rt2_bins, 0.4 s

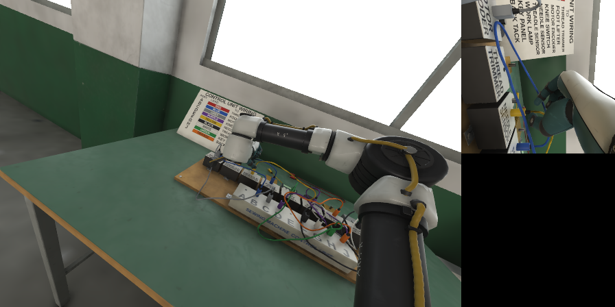R 477 -621 113, -35 -70 -62, 72 -63 30, 6, tips 15 32 123, 15 62 124, 6 44 73, -10 40 65, -21 39 59. Base. Head -52 10. Camera 267 -78 373, 48 -78 -41, -72 -61 33

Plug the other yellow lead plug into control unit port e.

0 130 133 139 131 125 124 242 128 133 128 128 124 128 128 128 128 128 128 128 128 128 128 128 128 128 128 128
